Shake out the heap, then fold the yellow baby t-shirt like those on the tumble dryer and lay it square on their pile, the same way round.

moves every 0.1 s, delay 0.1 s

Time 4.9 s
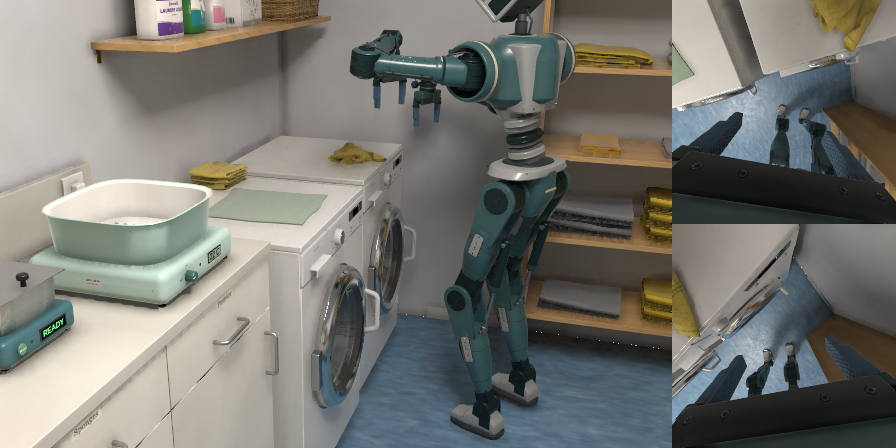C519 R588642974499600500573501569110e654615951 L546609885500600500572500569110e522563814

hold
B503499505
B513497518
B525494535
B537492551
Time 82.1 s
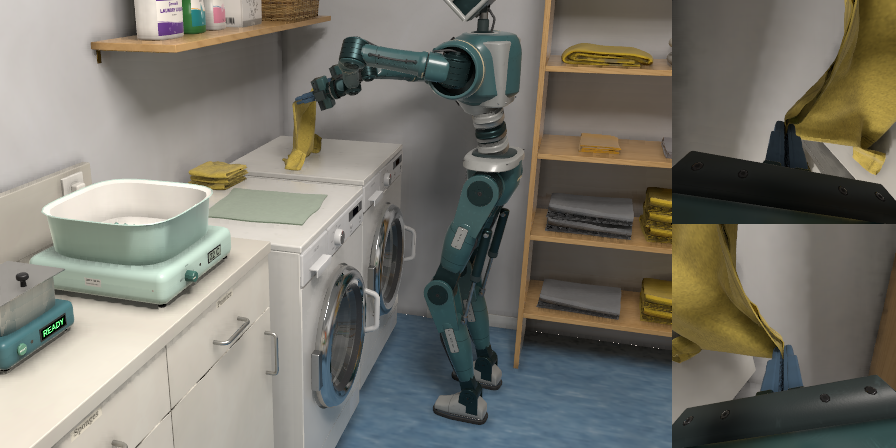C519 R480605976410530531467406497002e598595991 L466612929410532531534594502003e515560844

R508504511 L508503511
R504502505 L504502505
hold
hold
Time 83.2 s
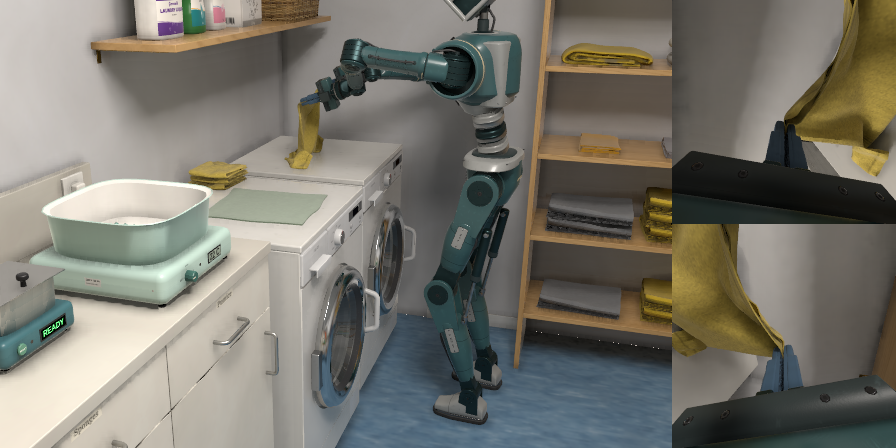C519 R484607980411532531465406497002e602595994 L470614933411533531535594503003e516562848

R499494485507501497500 L499506488506500498500
R498493484508501497500 L500506487507500497500
R498493484507500497500 L499506487508500497500
R499494484507500497500 L499507487508500497500e497504485
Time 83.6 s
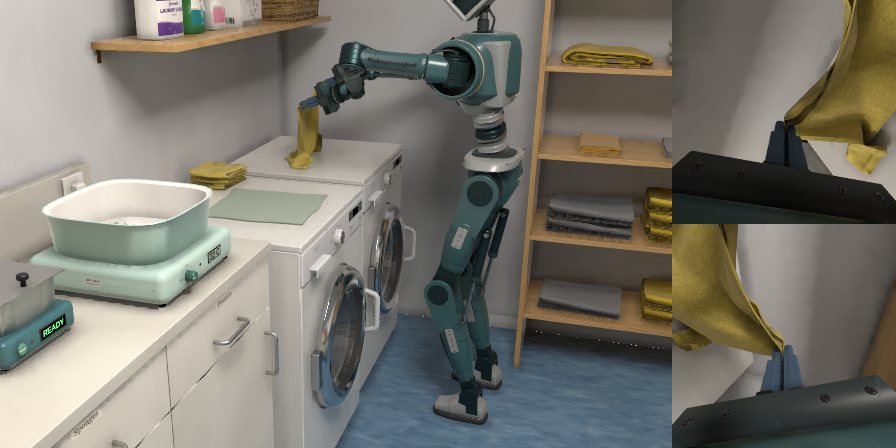C519 R483604974412532535462408488002e598593992 L470616928412533534539591511003e514564842

R499494485507500497500 L499507488507500498500
R499494487506500498500 L499505490506500498500
R499496490505500498500 L500504492504500498500
L500502496502500499500
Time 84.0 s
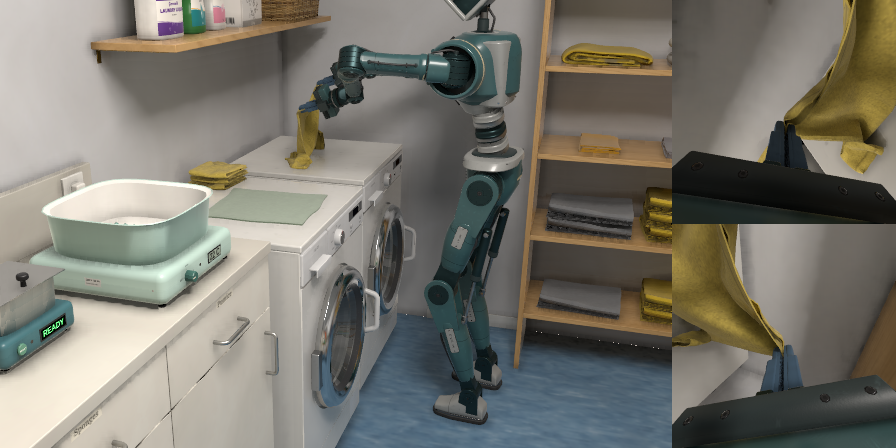C519 R483602969413532538458411480002e594591989 L469619923413533537542589520003e513565836

hold
hold
R500500500
hold
hold
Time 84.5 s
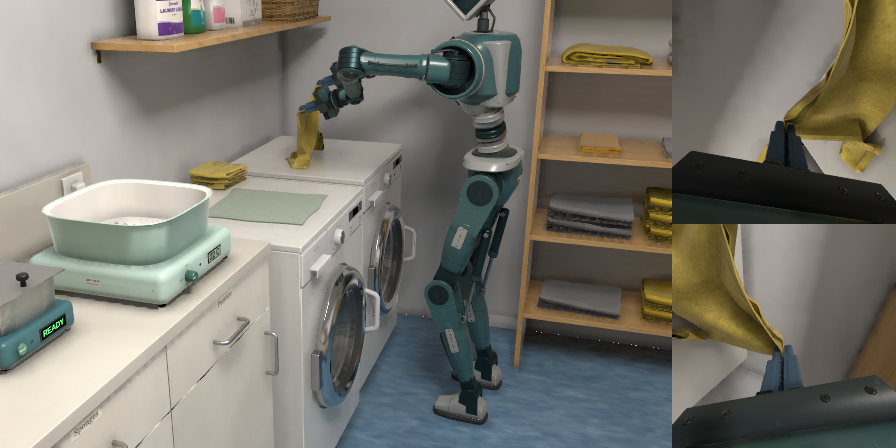C519 R482602968414533538457412479002e593591988 L469619923413533538542588520003e513566835

hold
hold
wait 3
R502501496 L502501495
R505503491499500500500 L504502490500501500500
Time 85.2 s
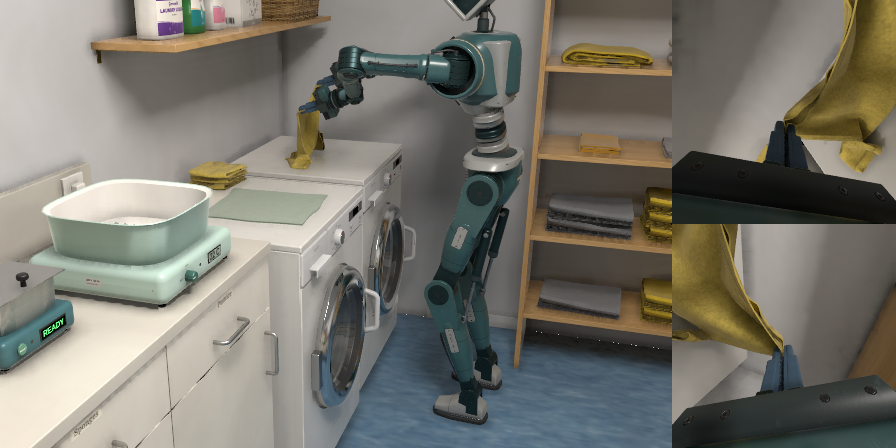C519 R482602968414533538458412479002e593591988 L469619923413533538542588520003e513566835

R508506484498500500500e500503499 L507503484499501500500
R510509482497500500500e499504498 L509503481498501500500
R512513486496500500500 L511506484496500500500
R513517492495500500500 L512509490495500500500
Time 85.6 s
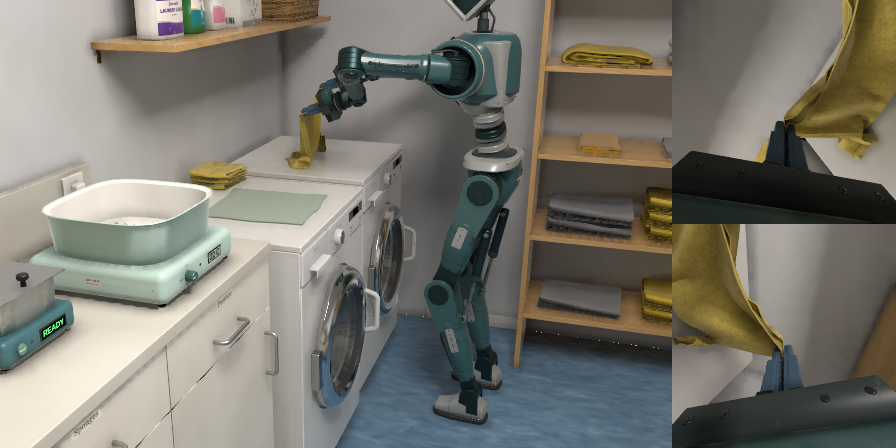C519 R487606961414534537458411483002e593593988 L473621915414534538543589517003e513565828

R514519497494501500500 L513511495495500500500
R514521499494501500500 L514512496495500501500e500500507
R514521499495500501500 L513512496494500501500e500501508
R514521499495500501500 L513512497494500500500e500502507
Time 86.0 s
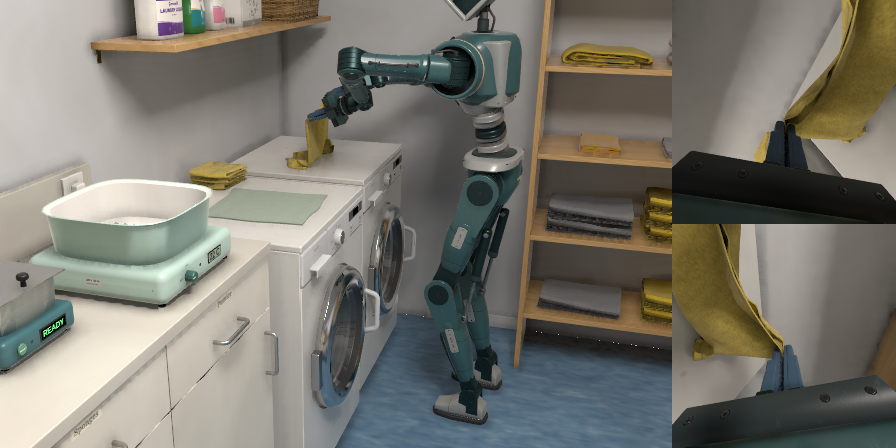C519 R492613960414536535458410490002e596597989 L478625913414536536542590511003e512566829

R514521498494500500500 L513512497494500500500e500504507
R513519498494500500500 L513511497495500500500e500503506
R511517499495500500500 L511510497495500500500e500504505
R508513499 L508507498496500500500e500501504
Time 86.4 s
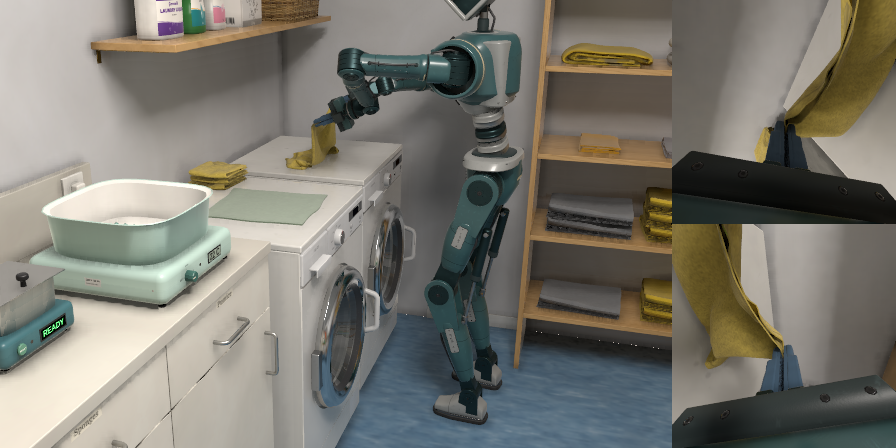C519 R497622959413539532458409497002e602601990 L483630912414538533542591504003e513567832

R504506499498500500500 L504503499
R502503500
L500500500
hold
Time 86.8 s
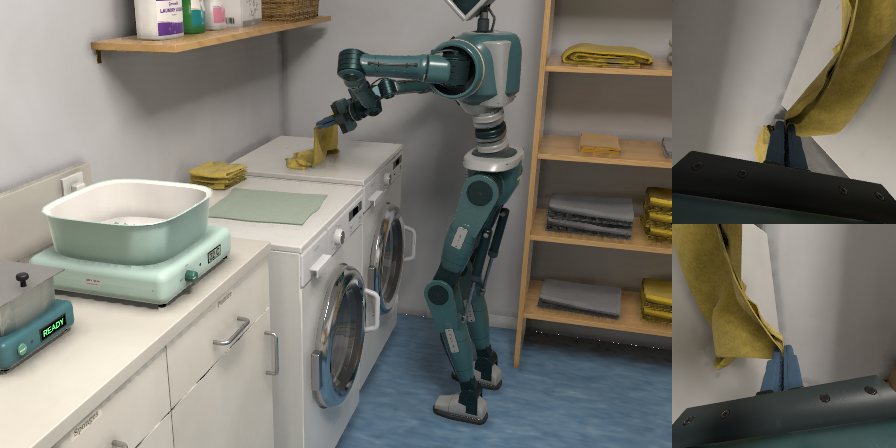C519 R499624959413539531459409499002e604603991 L485631912414539532541591501003e513568834

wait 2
R504501500499501500500 L505500499499500500500
R510502499498501500500 L510499499498500500500
R516504498497500500500 L516498498496500500500
R521505497495500500500 L520497498495500500500
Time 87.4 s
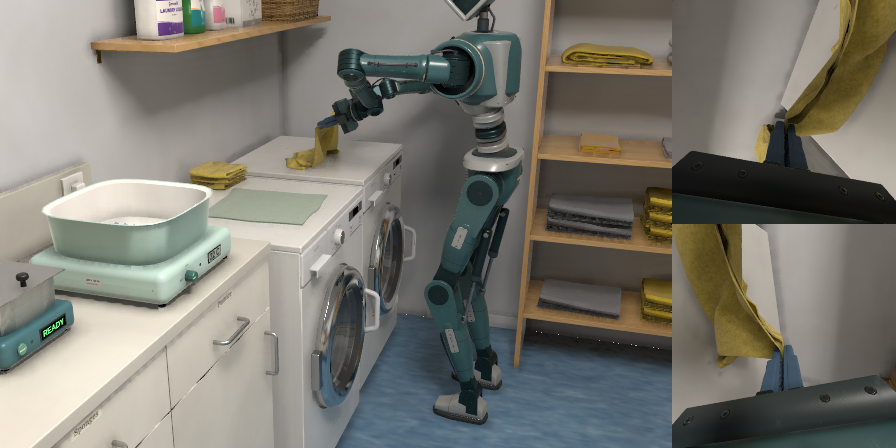C519 R501624959414540531458409500002e605604991 L487631911414539531542591500003e513568834

R523506497495500500500 L523498497495500500500
R523505497495500500500 L523498497495500500500e502496512
R523505497495501500500 L523498497494500500500
R522505498495501500500 L522497497494500500500
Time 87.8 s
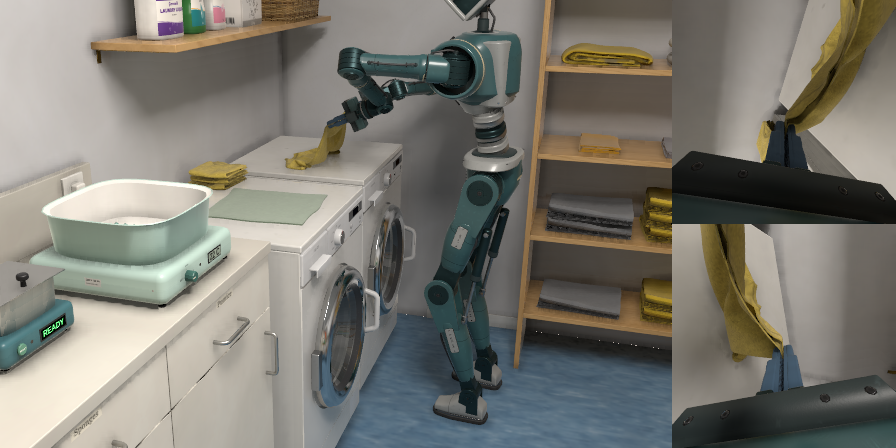C519 R511627957414542528459409507002e614606995 L497630910414542528541591493003e513566839

R518505498496500500500 L518498497495500500500
R513504498497500500500 L513499498497500500500
hold
R502501500 L502500500
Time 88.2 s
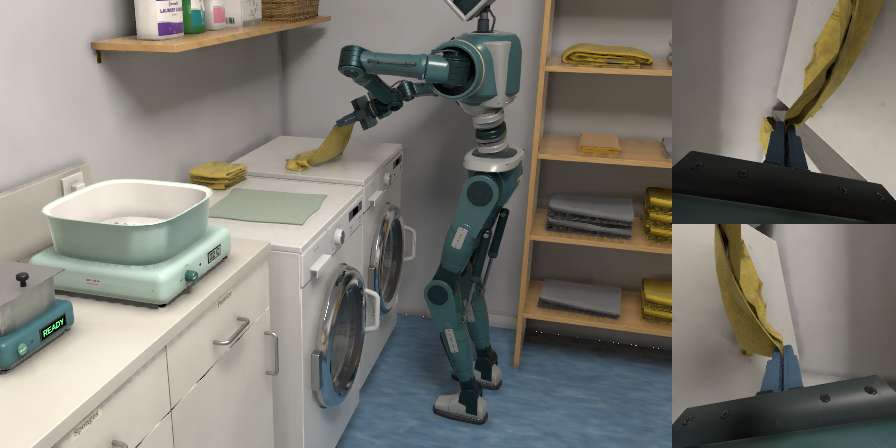C519 R517629957414543526459410512002e618607996 L503629909414543526541590488003e514566841

R500500500
hold
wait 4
R504505500499500499500 L504505499
R508511499 L508511499499500499500
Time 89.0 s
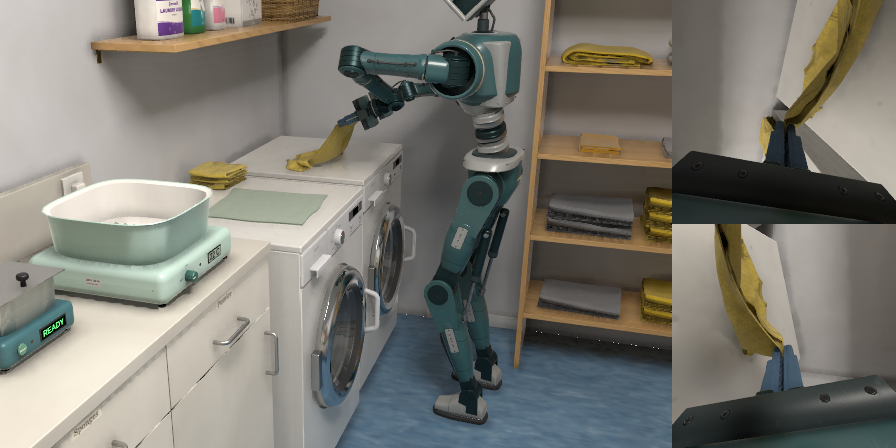C519 R518629957414544526458410513002e619607996 L504629909414543526541590488003e514567842

R514518499e511503501 L514519499
R517522499500500499500 L517523499499500499500
R519525499 L518525498
R519525498499500499500 L518525498500500498500
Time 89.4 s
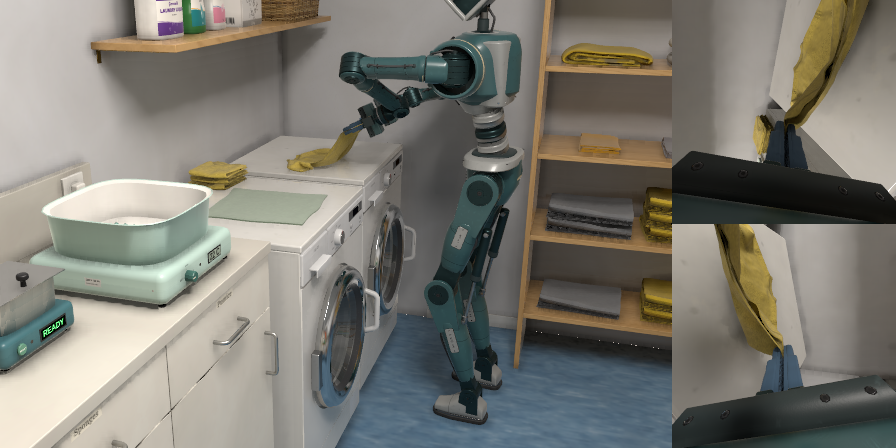C519 R524637956414545526457411513002e623608996 L510637908414545525543590487003e514571845

R519525498499500499500 L519525498e504518512
R518525498499500499500 L519525498499500498500
R518525498499500498500 L519525499
R519525498 L519526498
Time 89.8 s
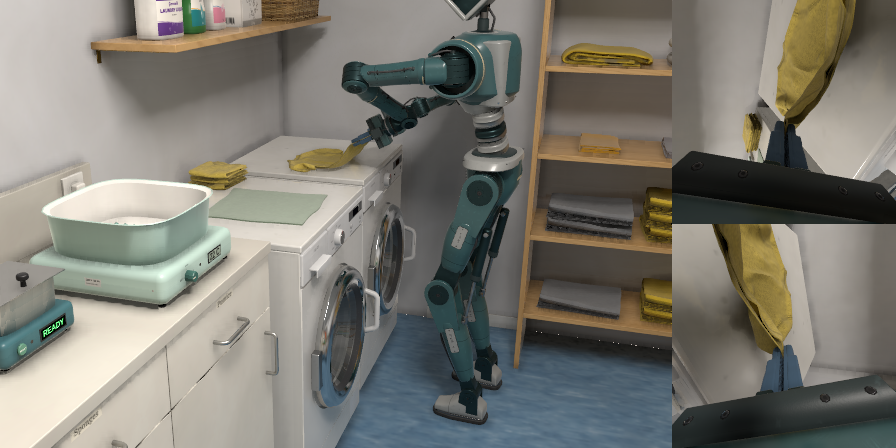C519 R532647955415546525456411514002e629611996 L517647907415547525545588486003e516580850

R519524498 L519525497500501499500
R519525497500500499500 L519525496499501498500
R519525496499500498500 L519525496499500498500
R519524496 L519525496e510521510
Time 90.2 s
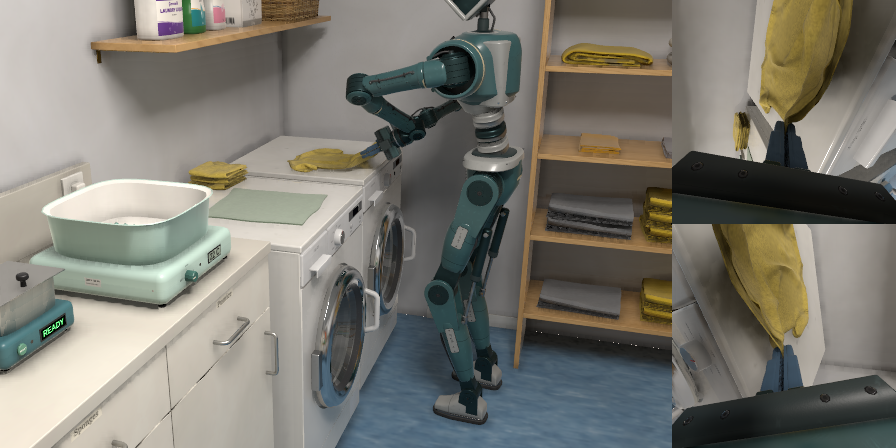C519 R541659954416548525454413514002e637615994 L526659906416549525546587486003e520592855

R519524497e509505498 L519525496500500499500e511520510
R518523497500500499500 L518524497499500498500
R515520497 L516520497
R511514497499501498500 L511514497
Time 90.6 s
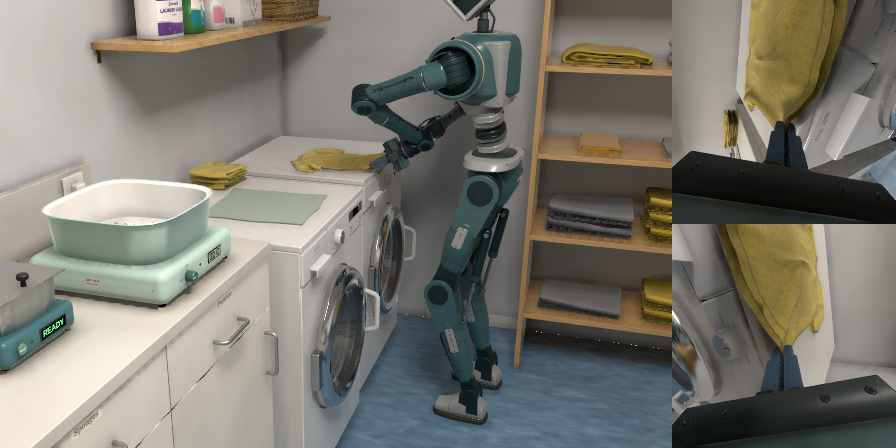C519 R547668952417550524453413514002e640616994 L533668905417550525548587485003e524599858

R506508499 L506508499
L502503500
hold
hold
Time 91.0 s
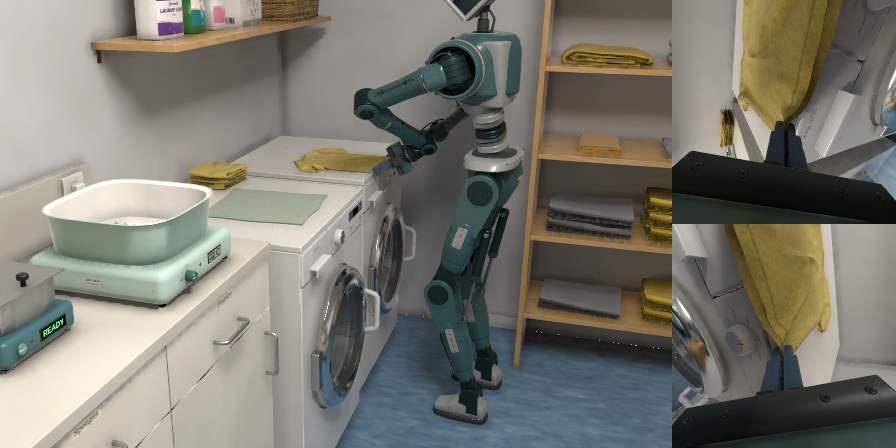C519 R550671952418551525451414515002e641617993 L535671904417550525548586485003e526602858

hold
R500500500500499501520
hold
R500500500500500500500
hold
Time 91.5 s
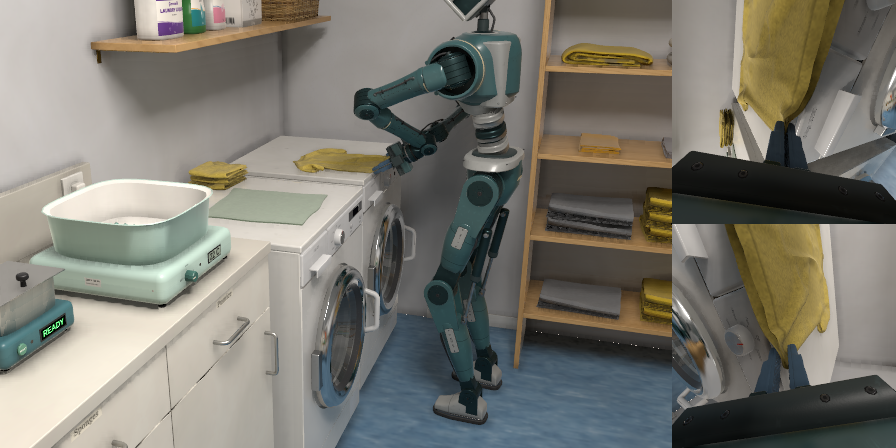C519 R550671952417550524452414515017e641617993 L535671904417550525548586485003e526602858

hold
hold
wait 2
R508495497
R516490495500501499500
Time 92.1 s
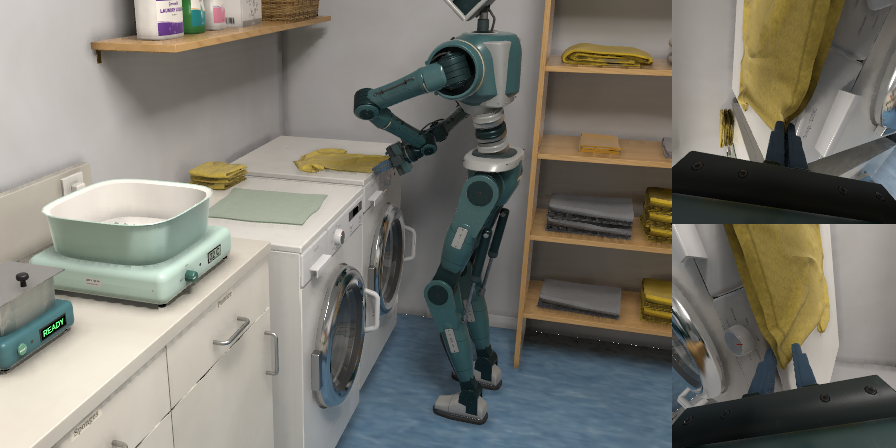C519 R550670952417550524452414515022e641617993 L535671904417550525548586485003e526602858

R516485496497503498500
R509482498493506496505
R499481500489508495500
R493481501487509495503
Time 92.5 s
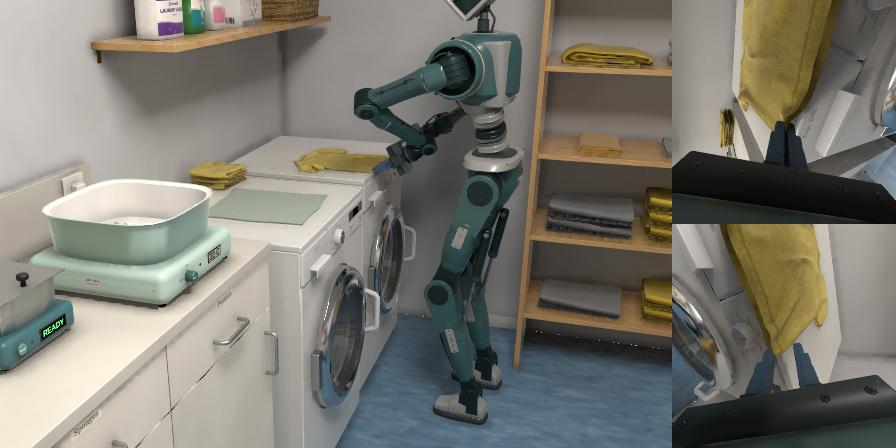C519 R555663950422557526449418526027e643615994 L535671904417550525548586485003e526602858

R491482501487510495500
R492482501487510495503
R492481501487510495500
R492481501487509494503e484493503
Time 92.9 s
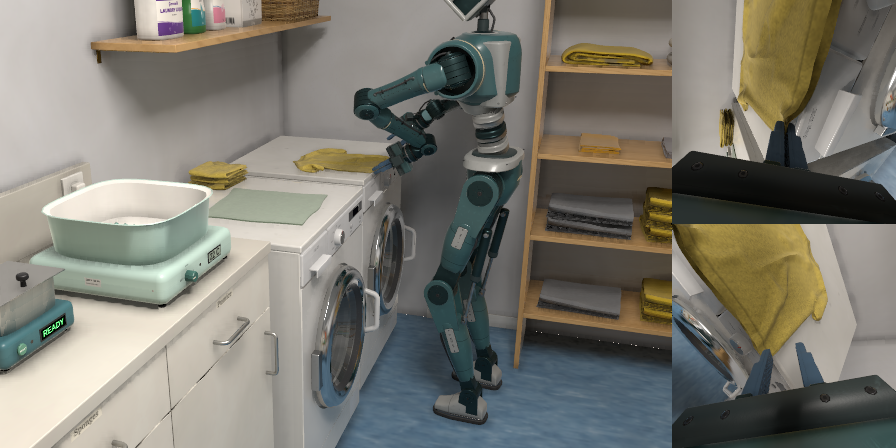C519 R551656951429565525449427546033e640614995 L535671904417550525548586485003e526602858

R491482501487509494500
R491481501487510495503
R491482500488510495500
R490483500488510494507
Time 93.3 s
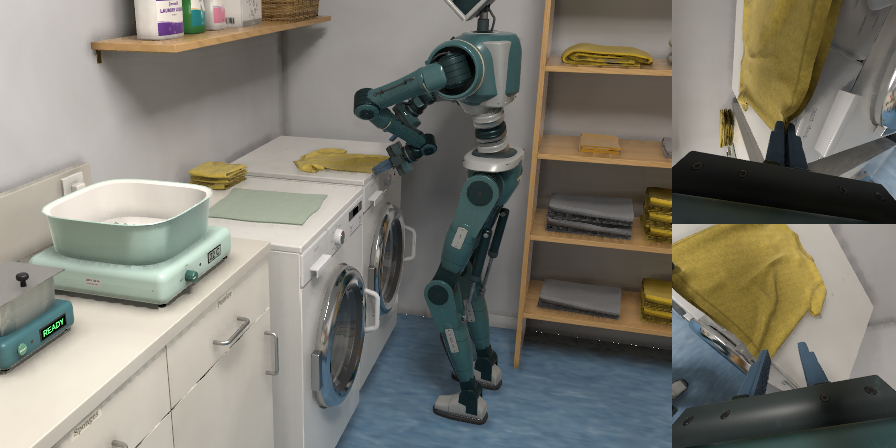C519 R548648951437575521452442566039e634612996 L535671904417550525548586485003e526602858

R485487499489512494500
R481491498491513495507
R479493496493514495500
R479493496493515494507
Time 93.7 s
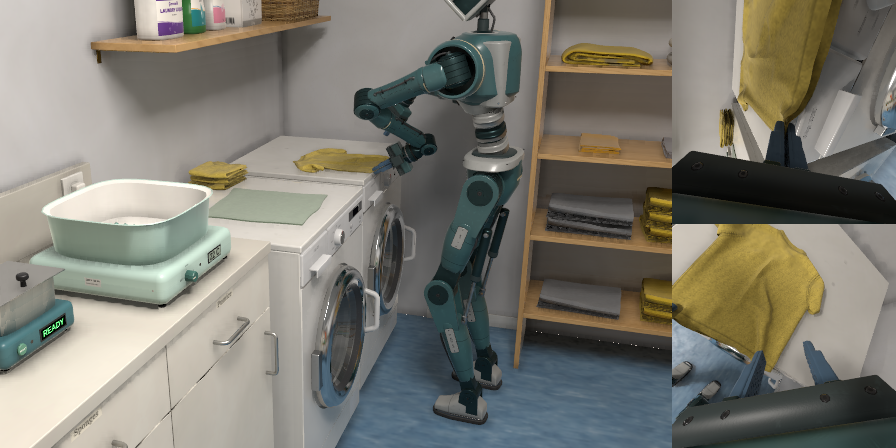C519 R541643951447583519461457581053e624613994 L535671904417550525548586485003e526602858

R479493496492514494500
R479493496492514495507
R479493496492514495500
R479493496493514494507
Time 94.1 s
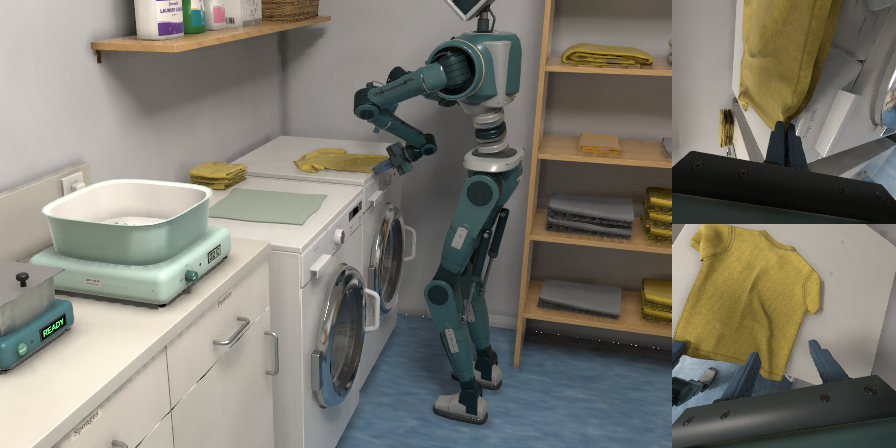C519 R532640949458589519476469592067e610615987 L535671904417550525548586485003e526602858

R479492496493514494500
R479492496492515495507
R479493495492515495500e475492485
R479493495493514495507e475486488
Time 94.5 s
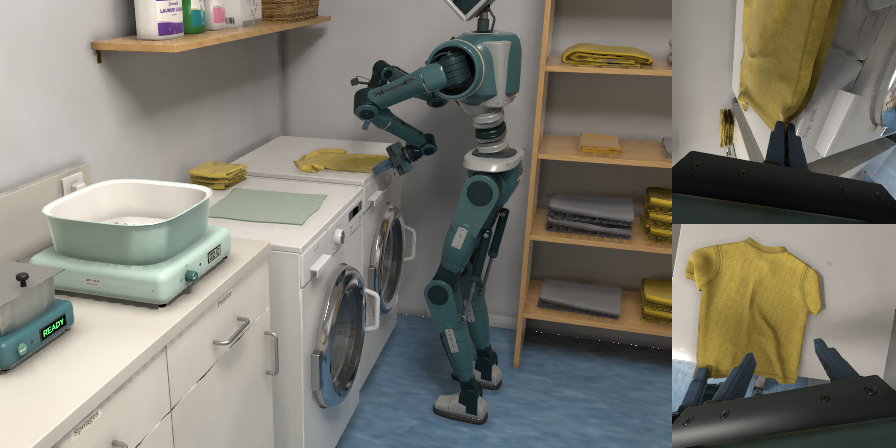C519 R523637947469594516495482598081e599614980 L535671904417550525548586485003e526602858

R479492495493514494500e475482490
R479492495492514494508e477480491
R479492494492514495500e478479491
R479492494492514495503e480479490
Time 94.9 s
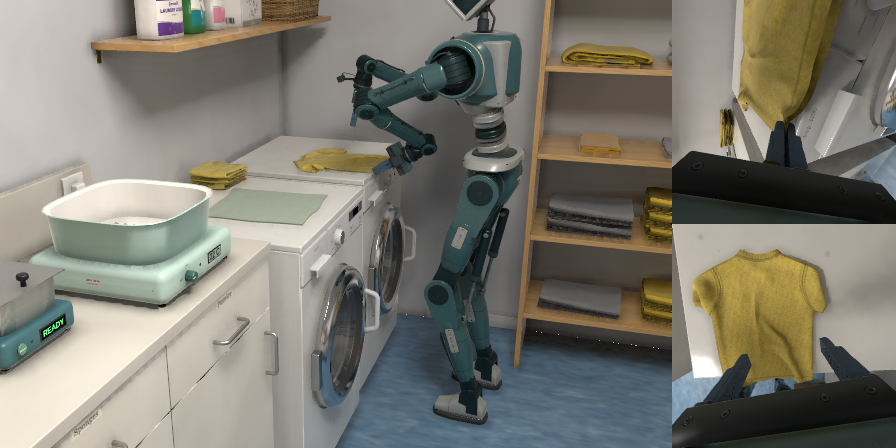C519 R515633945480598510514492599096e588607975 L535671904417550525548586485003e526602858

R483494495494511496500e484485490
R487495497495508497500
hold
R498499500499502500500
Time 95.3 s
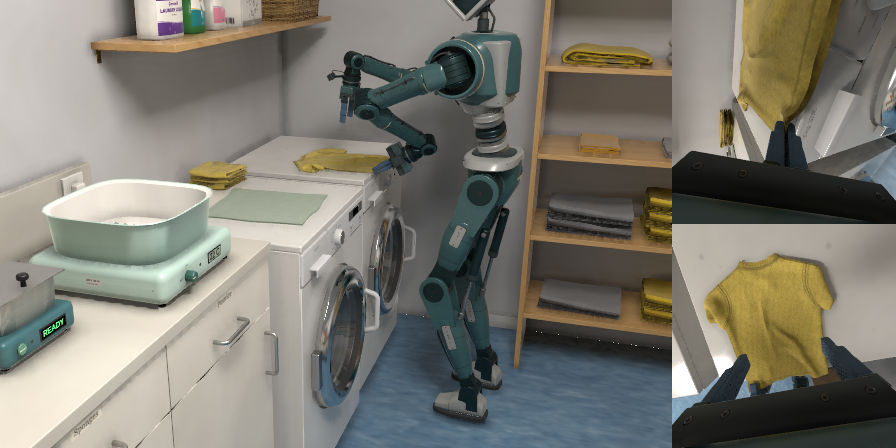C519 R508631943487599504528500596099e581600971 L535671904417550525548586485003e526602858

hold
hold
hold
R500500500 L501500501500501500500 B500500502
L501500504 B500500505
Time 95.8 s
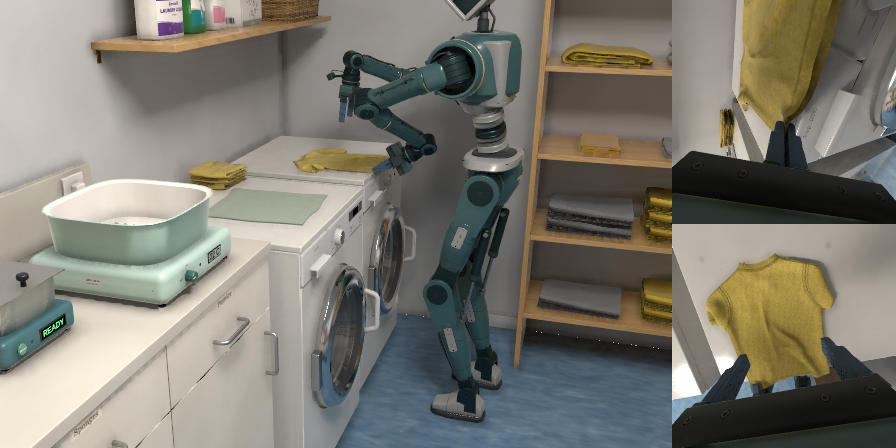C519 R508631943487599504529500596099e581600971 L535671904417550525548586485003e526602858

L502500506500502500500 B500500509
L503500508500503499500 B500500513
L504500510500504499500 B500500516
L504500512500504500500 B500500519
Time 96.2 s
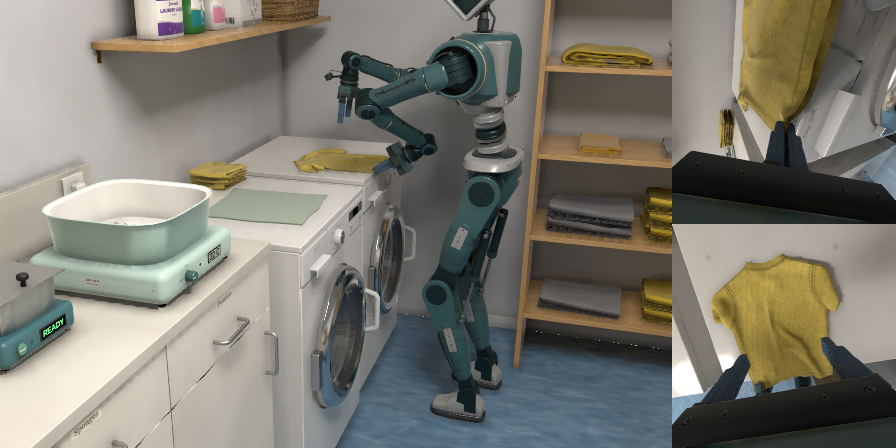C519 R506631940487599504526500597099e578600970 L535671904417551525548586485003e527602857

L504500513500504500500 B500500521
L505500514500504500500 B500500522
L505500514500505500500 B500500522
L505500514500505500500e503497510 B500500522
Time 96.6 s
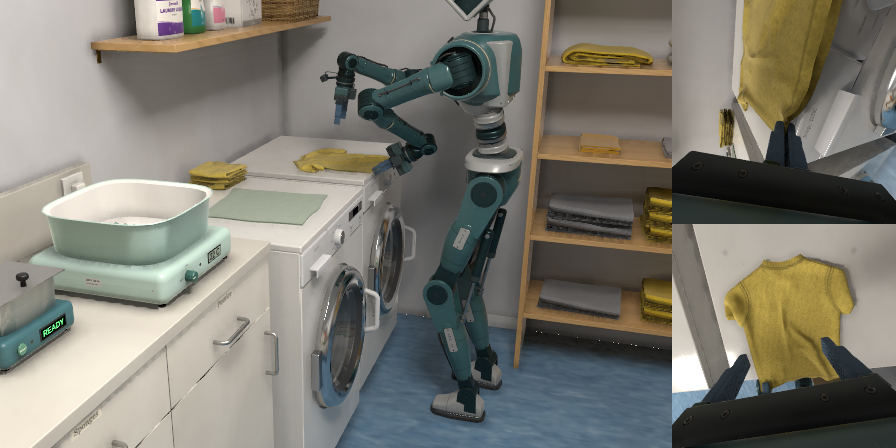C519 R502631932487599503520500598099e573600967 L535671904417550525548586485003e529602854

L504500514500504500500e503497510 B500500522
L504500513500504500500e503498508 B500500521
L504500511500504499500e503499506 B500500518
L503500509500503500500 B500500515
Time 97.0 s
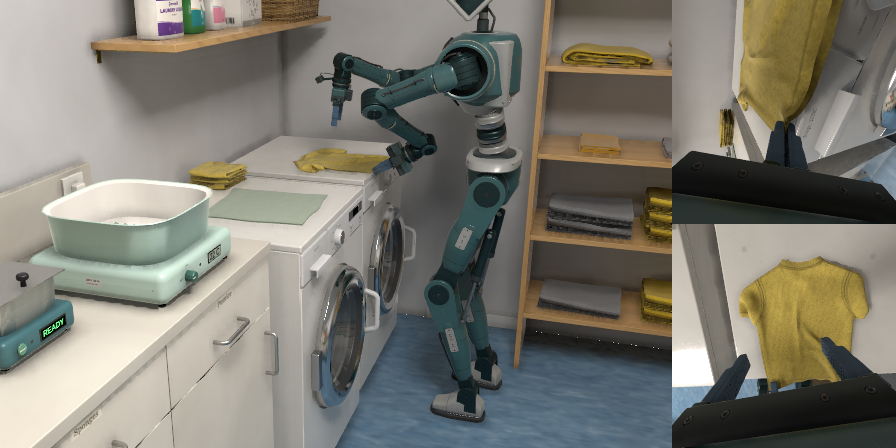C519 R499631924486599502514500599099e567600963 L535671904417550525548586485003e531601851

L502500508500502500500 B500500512
L502501505500502500500 B500500509
L502500503
hold
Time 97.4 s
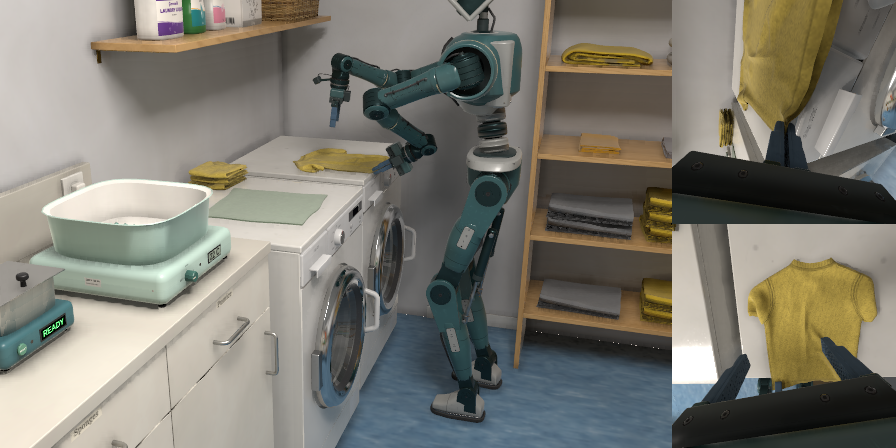C519 R497631920486599502511500599099e564600961 L535671904417550525548587486003e533601849

hold
hold
hold
R495506495501500502492
R489514490501501505475
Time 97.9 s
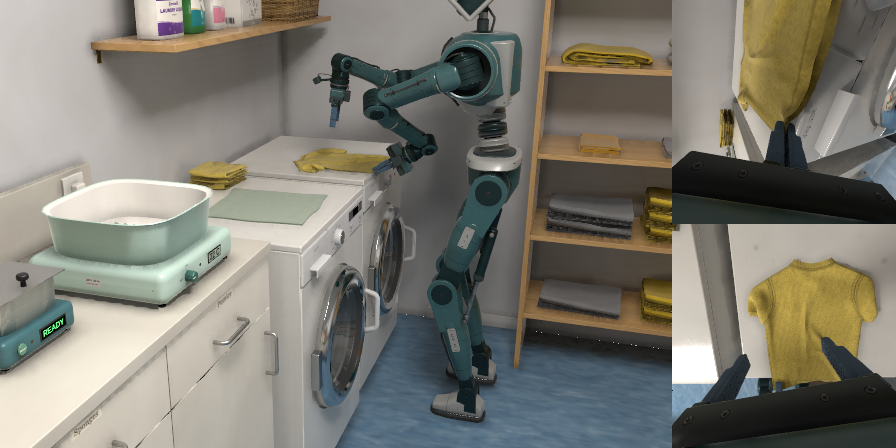C519 R497631920486599502511500599099e564600961 L535671904417550525548587486003e533601850

R483522484502502508500
R479527481503502511470
R476530478503502512500
R475531477503502512471
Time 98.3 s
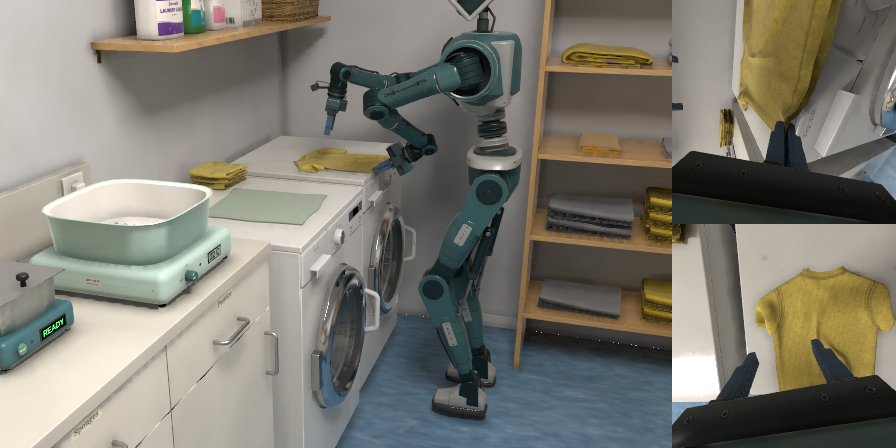C519 R491639915476597505513498599069e563603956 L535671904417550525548587486003e533601850

R476530478503503512500
R476530479503502512481
R480533483502502510500
R484535488502501507500
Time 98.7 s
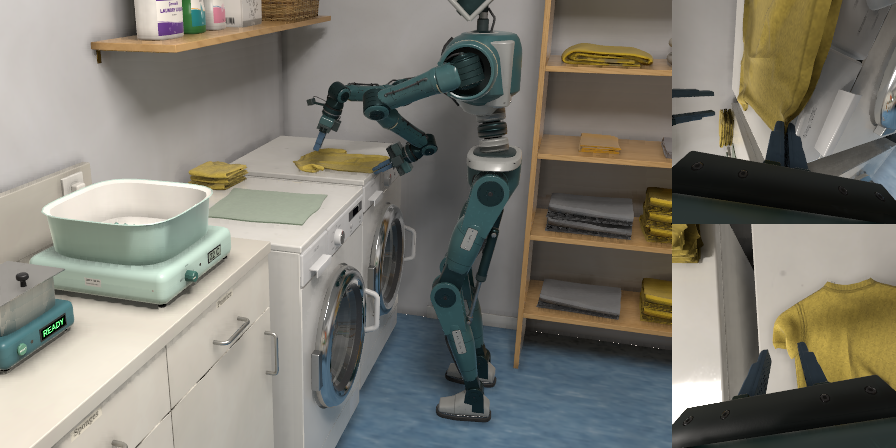C519 R480653905460591511517495598032e562608943 L535671904417550525548587486003e533601850

R490532494501501504500
R494524498
R498513500
hold
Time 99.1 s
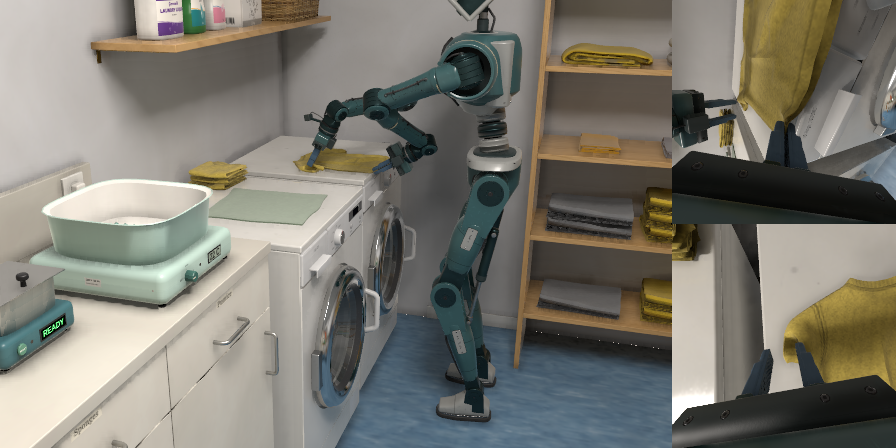C519 R476664903456589513519495598032e563610938 L535671904417550525548587486003e533601850

hold
hold
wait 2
R500501501
R500503502
